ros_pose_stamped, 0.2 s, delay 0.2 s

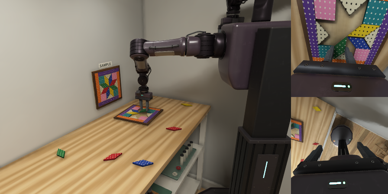R 307 27 471, 0 0 -100, 0 -100 0, 110. L 355 537 32, 0 0 -100, 39 92 0, 34. Base. Camera -807 433 528, 94 8 -33, 7 -100 -4
right_pose: {position: {x: 0.3067, y: 0.0273, z: 0.4714}, orientation: {x: 1.000, y: 0.000, z: -0.001, w: 0.001}}
right_gripper: {position: 0.1100}
left_pose: {position: {x: 0.3548, y: 0.5370, z: 0.0323}, orientation: {x: -0.200, y: -0.980, z: 0.000, w: 0.001}}
left_gripper: {position: 0.0336}
base: {forward: 0.0000, left: 0.0000, turn_left: 0.000}

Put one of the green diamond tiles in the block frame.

right_pose: {position: {x: 0.3065, y: 0.0273, z: 0.4714}, orientation: {x: 1.000, y: 0.000, z: -0.001, w: 0.001}}
left_pose: {position: {x: 0.3568, y: 0.5350, z: 0.0280}, orientation: {x: -0.200, y: -0.980, z: 0.000, w: 0.001}}
left_gripper: {position: 0.0486}
